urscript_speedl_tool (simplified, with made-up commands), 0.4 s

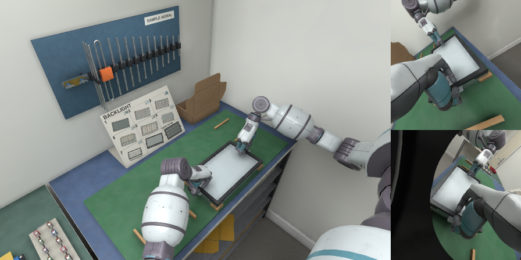R 264 886 861, 0 100 -1, -70 0 -72, 0, tips 24 43 134, 27 72 136, 9 54 93. L 33 891 626, 1 100 1, -70 1 -71, 5, tips 25 -38 133, 27 -72 135, 9 -54 93. Base. Camera 1783, 1 65 76, 100 -1 0

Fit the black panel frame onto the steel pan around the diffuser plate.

right: speedl(in_tool([0.000, 0.000, 0.000, 0.00, 0.00, 0.00]), a=5)
right: rq_move(255)
right: set_thumb([0.000, 0.015, -0.004])
right: set_index([0.001, -0.011, -0.007])
right: set_middle([0.000, 0.000, -0.015])
left: speedl(in_tool([0.000, 0.000, 0.000, 0.00, 0.00, 0.00]), a=5)
left: rq_move(255)
left: set_thumb([0.000, -0.014, -0.003])
left: set_index([0.003, 0.014, -0.004])
left: set_middle([0.002, 0.001, -0.017])
set_base([0.000, 0.000, 0.000])
